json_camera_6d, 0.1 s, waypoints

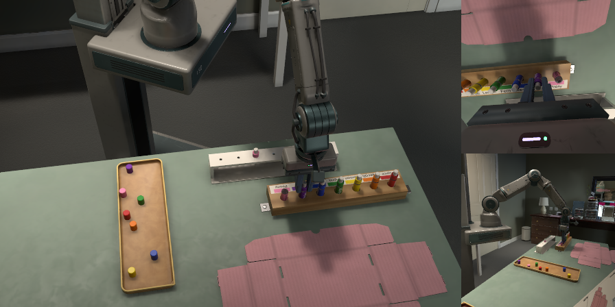R 170 76 1285, -1 65 76, -99 11 -11, 15. Base. Camera 1091, 0 -65 -76
{"arm": {"position": [0.170, 0.076, 1.285], "rotation": [0.151, 0.751, -0.642, -0.988, 0.108, -0.106], "gripper": 0.015}, "base": [0.000, 0.000, 0.000]}

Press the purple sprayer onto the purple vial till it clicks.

{"arm": {"position": [0.169, 0.075, 1.284], "rotation": [0.151, 0.751, -0.643, -0.988, 0.108, -0.106], "gripper": 0.000}, "base": [0.000, 0.000, 0.001]}
